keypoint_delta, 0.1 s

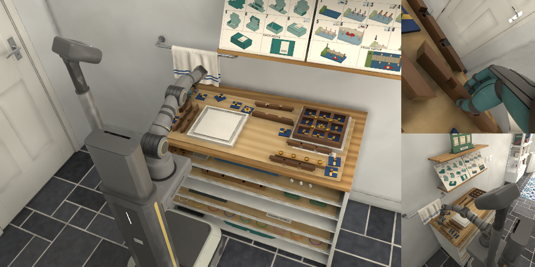R -220 1304 1702, 3 99 12, -95 0 30, 14, tips 12 25 105, 18 51 105, 4 51 105. Base. Camera 1341, -7 68 73, 99 11 0

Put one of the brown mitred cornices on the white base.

R500500500486500505512500496t500504499i500498499m500501500 B500500500
